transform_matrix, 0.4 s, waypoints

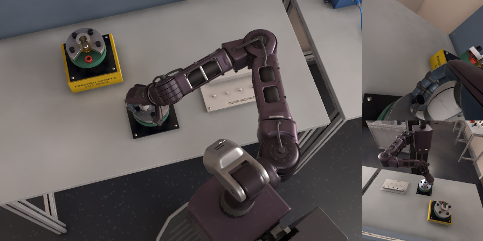R 466 -23 949, 2 1 -100, 84 54 2, 9, tips 12 29 104, 21 50 105, 5 50 105, -9 36 47, -18 35 43. Base. Camera -19 200 2195, 28 -23 -93, -62 -78 0
matrix: -0.544 0.839 0.015 0.466 0.839 0.544 0.005 -0.023 -0.004 0.015 -1.000 0.949; gripper: 0.009; thumb: 0.012 0.029 0.104; index: 0.021 0.050 0.105; middle: 0.005 0.050 0.105; ring: -0.009 0.036 0.047; little: -0.018 0.035 0.043
base: 0.000 0.000 0.000

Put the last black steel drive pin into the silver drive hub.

matrix: -0.544 0.839 0.015 0.466 0.839 0.544 0.005 -0.024 -0.004 0.016 -1.000 0.951; gripper: 0.013; thumb: 0.012 0.025 0.104; index: 0.021 0.053 0.105; middle: 0.005 0.053 0.105
